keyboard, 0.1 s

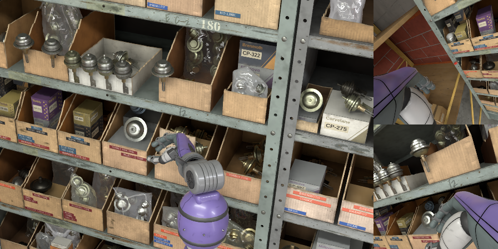R -53 862 1285, -74 51 44, 35 -27 90, 26, tips 15 26 124, 23 67 125, 6 67 125, -10 41 66. L -570 850 1223, 0 100 0, 41 0 -91, 96, tips 15 12 123, 21 -106 124, 4 -106 125, -13 -107 122. Camera 1028, 2 52 85, 100 -3 0

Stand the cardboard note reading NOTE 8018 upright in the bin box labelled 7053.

R> d10 f3 w1 i1 e2 j4
